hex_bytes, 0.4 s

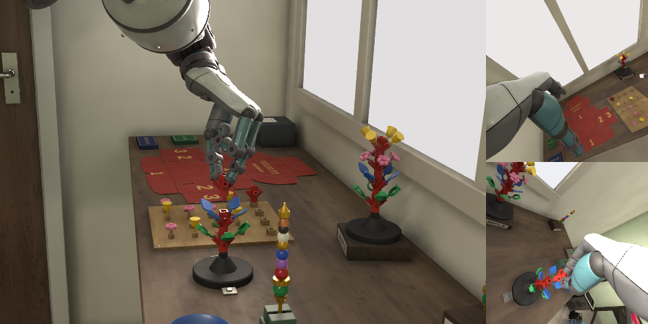R -23 284 948, -13 94 -32, 78 -10 -62, 0, tips 21 42 153, 24 70 155, 9 55 79. L -213 -74 1423, 0 100 0, -97 0 -24, 119, tips 22 14 152, 30 -130 154, 6 -130 154. Camera 463, 1 27 96, 100 -2 0

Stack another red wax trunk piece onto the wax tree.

8047FB8217FB8007F3FEF800800800800800800800800800800800800800800800000800800800800800800800800800
